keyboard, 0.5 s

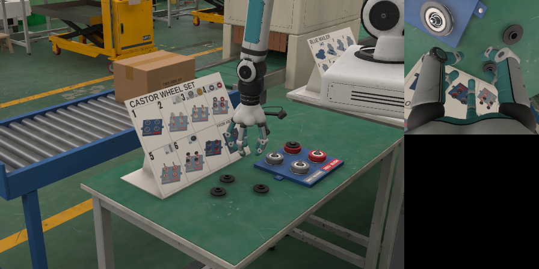R 148 631 1384, 0 100 0, -90 0 -44, 58, tips 0 -37 147, 36 -12 147, 22 30 147, -22 30 147, -36 -11 147. Base. Camera 722, 0 39 92, 100 -1 0

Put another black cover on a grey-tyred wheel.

> a59 f27 s48
